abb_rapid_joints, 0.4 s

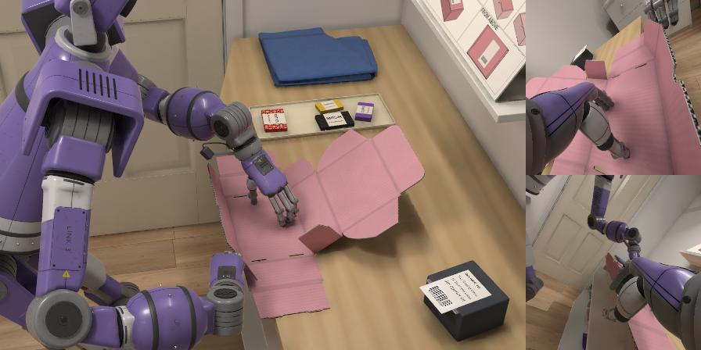R joints 2 45 1 107 111 -65 -92, 297 -189 780, 10 49 -87, 16 85 50, 36, tips 15 21 124, 21 72 125, 4 73 125, -13 73 122. L joints 43 28 -42 112 31 -65 -12, 434 33 767, 12 7 -99, -54 84 -1, 83, tips 15 2 125, 21 -96 125, 4 -96 125, -12 -97 122. Torso joints 424. Base. Camera 143 -1427 2023, 15 78 -61, 98 -18 0
T_ROB_R: MoveAbsJ [1.7,44.7,1.3,107.4,111.0,-65.0,-92.3], vmax, fine, tool0;
T_ROB_R: g_MoveTo 36.0;
T_ROB_R: Set_thumb [15.0,21.3,124.3];
T_ROB_R: Set_index [20.8,72.1,124.9];
T_ROB_R: Set_middle [4.2,72.6,125.0];
T_ROB_R: Set_ring [-12.6,72.8,121.7];
T_ROB_L: MoveAbsJ [42.7,27.7,-42.5,112.0,31.0,-65.0,-11.5], vmax, fine, tool0;
T_ROB_L: g_MoveTo 83.2;
T_ROB_L: Set_thumb [15.1,2.3,124.5];
T_ROB_L: Set_index [20.9,-96.1,125.2];
T_ROB_L: Set_middle [3.6,-95.7,125.3];
T_ROB_L: Set_ring [-12.4,-96.9,121.6];
Set_torso [424.1];
Set_base [0.0,0.0,0.0];

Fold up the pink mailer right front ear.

T_ROB_R: MoveAbsJ [18.2,45.3,-8.6,105.5,106.4,-67.8,-82.5], vmax, fine, tool0;
T_ROB_R: Set_thumb [15.1,21.4,124.3];
T_ROB_R: Set_index [20.9,72.2,124.9];
T_ROB_R: Set_middle [4.2,72.7,125.0];
T_ROB_R: Set_ring [-12.9,73.3,121.8];
T_ROB_L: MoveAbsJ [42.2,27.7,-42.8,110.8,30.9,-63.9,-12.1], vmax, fine, tool0;
T_ROB_L: g_MoveTo 80.1;
T_ROB_L: Set_thumb [14.3,-0.4,125.0];
T_ROB_L: Set_index [22.0,-95.0,125.6];
T_ROB_L: Set_middle [3.6,-95.5,125.3];
T_ROB_L: Set_ring [-12.4,-96.8,121.6];
Set_base [0.1,0.0,0.0];
